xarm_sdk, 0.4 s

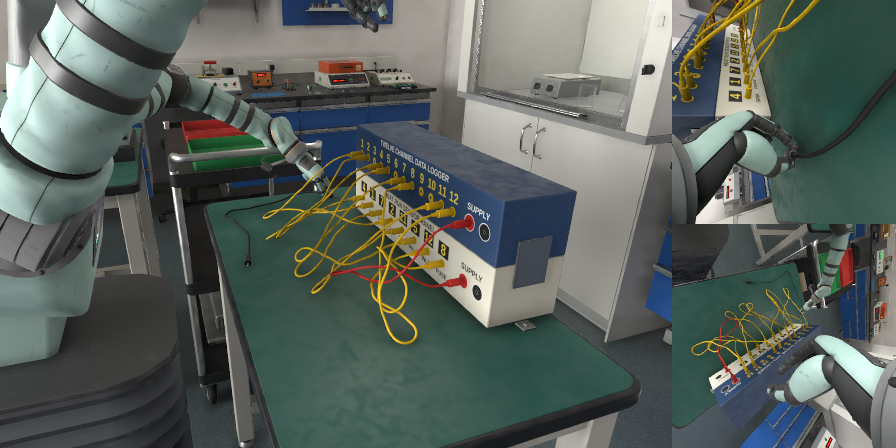R 501 -101 453, 45 -38 -81, 0 90 -43, 9, tips 13 24 104, 13 54 105, 6 37 62. L 610 453 17, 49 19 -85, -34 94 2, 0, tips 7 -33 103, 22 -46 105, 6 -37 57. Base. Camera 218 -733 458, 31 87 -39, 94 -34 -1
right.set_servo_cartesian([501.1, -101.4, 452.5, -152.0, 24.2, -167.6])
right.set_gripper_position(93)
right.move_thumb(12.8, 24.3, 104.4)
right.move_index(12.8, 54.3, 105.2)
right.move_middle(5.7, 37.1, 61.9)
left.set_servo_cartesian([610.5, 452.9, 16.8, 178.9, 32.0, -160.9])
left.set_gripper_position(0)
left.move_thumb(7.3, -32.6, 103.4)
left.move_index(22.2, -45.7, 105.0)
left.move_middle(5.5, -36.8, 57.4)
base.move(0.0, 0.0, 0.0)

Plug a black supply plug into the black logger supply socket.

right.set_servo_cartesian([502.4, -100.1, 452.3, -151.9, 24.2, -167.6])
right.set_gripper_position(92)
right.move_thumb(12.9, 23.8, 104.4)
right.move_index(12.4, 54.4, 105.3)
right.move_middle(5.7, 37.1, 62.1)
left.set_servo_cartesian([609.2, 454.9, 12.9, 178.4, 31.5, -161.3])
left.move_thumb(19.7, -48.7, 97.3)
left.move_index(16.3, -30.4, 97.9)
left.move_middle(5.5, -36.8, 53.7)
base.move(0.2, 0.0, 0.0)
